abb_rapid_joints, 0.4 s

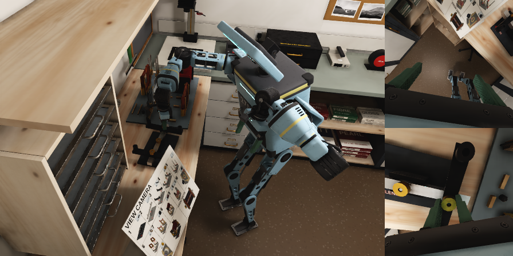R joints 112 34 -103 91 94 -80 65, 522 -179 97, 0 0 -100, -16 -99 0, 28. L joints 144 68 -83 132 115 -104 67, 317 289 353, 26 0 -97, 0 -100 0, 110. Torso joints 478. Base. Camera 852 963 1175, -30 -67 -68, -93 37 3
T_ROB_R: MoveAbsJ [111.8,33.8,-103.2,90.8,94.0,-79.6,65.1], vmax, fine, tool0;
T_ROB_R: g_MoveTo 28.5;
T_ROB_L: MoveAbsJ [143.6,68.4,-82.7,132.1,115.2,-104.5,67.4], vmax, fine, tool0;
T_ROB_L: g_MoveTo 110.0;
Set_torso [477.7];
Set_base [0.0,0.0,0.0];

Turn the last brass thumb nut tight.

T_ROB_R: MoveAbsJ [112.3,33.7,-104.2,90.7,94.8,-79.0,117.2], vmax, fine, tool0;
T_ROB_R: g_MoveTo 22.7;
T_ROB_L: MoveAbsJ [143.5,68.4,-82.7,132.1,115.1,-104.4,67.4], vmax, fine, tool0;
Set_base [0.2,0.0,0.0];
